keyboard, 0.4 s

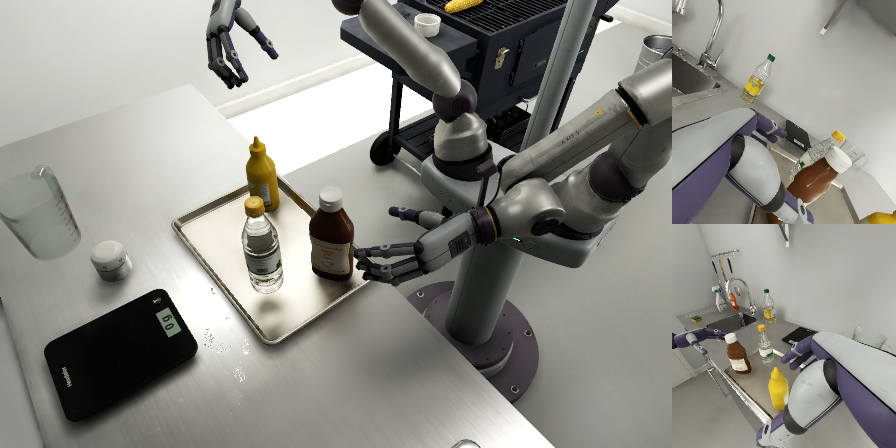R -165 491 921, 54 79 -30, -49 0 -87, 96, tips 17 -5 137, 28 108 138, 6 107 138, -17 108 134. L 69 608 562, -83 33 45, 48 0 88, 106, tips 17 12 136, 28 -112 138, 5 -116 138, -18 -116 134. Camera 768, -1 72 70, 100 1 0

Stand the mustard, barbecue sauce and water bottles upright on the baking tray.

L> d19 r26 s11
